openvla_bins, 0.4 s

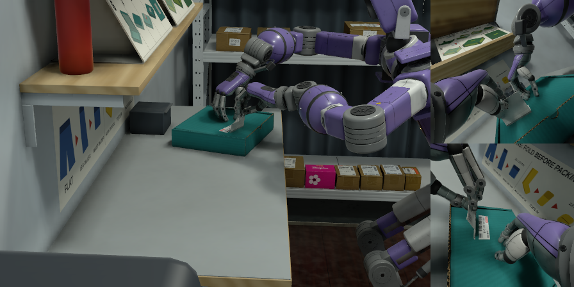R 47 -82 2029, 1 96 28, -90 13 -42, 20, tips 15 29 125, 21 64 125, 4 63 125, -13 65 121. L 82 -96 1917, -56 58 59, 62 77 -17, 0, tips 17 -42 124, 22 -52 125, 4 -51 124, -12 -48 121. Base. Camera 655, 1 -94 -33

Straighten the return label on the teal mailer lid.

128 128 128 128 128 128 54 129 129 128 128 128 128 128 129 128 128 128 128 128 126 127 128 128 128 0 128 128 128 128 128 128 128 128 128 128 128 128 128 128 128
